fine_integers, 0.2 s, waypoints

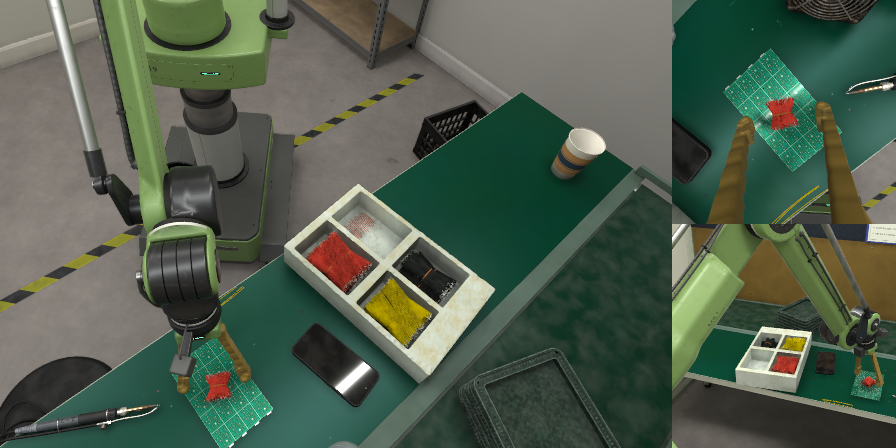R 847 175 47, 28 6 -96, 21 -98 0, 80. Camera 1010 305 781, -54 8 -84, -1 100 10
84661,17528,4676,-30627,-3194,-4489,8012

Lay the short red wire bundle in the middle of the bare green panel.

82662,17019,11676,-30617,-3197,-4578,9585
